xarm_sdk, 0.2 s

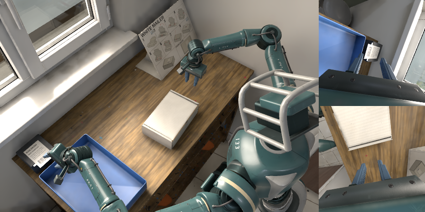R 483 -183 146, 1 0 -100, 99 11 1, 35. L 636 498 173, 69 27 -67, 68 9 73, 50. Base. Camera 16 599 1185, 38 -45 -81, -76 -65 0
right.set_servo_cartesian([483.0, -183.3, 146.3, 179.3, 0.3, 96.4])
right.set_gripper_position(267)
left.set_servo_cartesian([635.5, 497.5, 173.4, 132.5, -7.0, 105.1])
left.set_gripper_position(388)
base.move(0.0, 0.0, 0.0)

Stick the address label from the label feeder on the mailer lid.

right.set_servo_cartesian([483.1, -183.2, 146.1, 179.3, 0.3, 96.4])
left.set_servo_cartesian([658.5, 512.8, 152.6, 131.2, -8.3, 102.5])
base.move(-0.1, 0.1, 0.0)
